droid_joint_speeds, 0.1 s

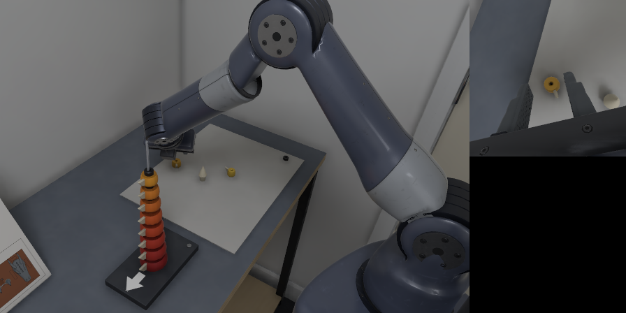R joints -25 56 75 -58 44 -74, 644 130 71, 51 -41 -75, -63 -78 0, 41. Torso joints 466. Base. Camera -69 516 661, 62 -51 -60, -58 -81 8

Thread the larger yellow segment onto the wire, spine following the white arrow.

[0.05, 0.02, -0.02, -0.01, -0.06, -0.03, 0.63, 0.000, 0.000, 0.000, 0.00]
